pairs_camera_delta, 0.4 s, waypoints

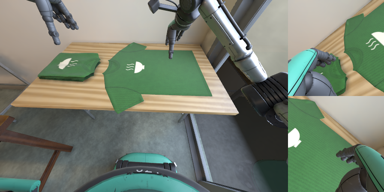R 118 -220 449, 1 58 81, 5 -81 58, 96, tips 15 -12 123, 21 106 124, 4 106 125, -13 107 122, -28 104 102. L -268 -219 331, 1 58 81, -5 81 -58, 96, tips 15 12 123, 21 -106 124, 4 -106 125, -13 -107 122, -28 -104 102. Base. Head 3 46. Camera 1261, -1 -58 -81

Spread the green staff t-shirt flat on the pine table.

R: position x=+21 y=+5 z=-1 grip=-8 thumb thumb_x=+0 thumb_y=+9 thumb_z=+1 index index_x=+0 index_y=-10 index_z=+1 middle middle_x=+0 middle_y=-10 middle_z=+0 ring ring_x=+0 ring_y=-10 ring_z=+0 little little_x=+0 little_y=-7 little_z=+4 | L: position x=+14 y=+13 z=+6 rotation rx=+0.0 ry=-0.3 rz=-0.4 grip=-8 thumb thumb_x=+0 thumb_y=-9 thumb_z=+1 index index_x=+0 index_y=+10 index_z=+1 middle middle_x=+0 middle_y=+10 middle_z=+0 ring ring_x=+0 ring_y=+10 ring_z=+0 little little_x=+0 little_y=+7 little_z=+4 | base forward=+0 left=+0 turn_left=+0.0
